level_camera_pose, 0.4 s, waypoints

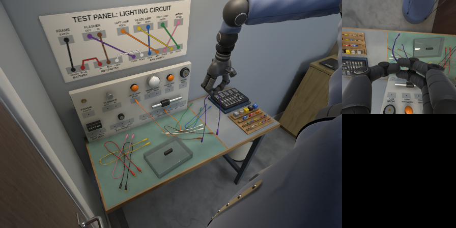R 218 541 744, -1 100 1, -87 0 -49, 0, tips 0 -9 157, 15 5 159, -15 3 159. Base. Camera 912, 2 68 74, 100 -3 0
R555635436499600501413500451000t500500500i500500500m500500500 B500500500

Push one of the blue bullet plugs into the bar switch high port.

R555644428499600500413499451000t500503498i500498499m500499499
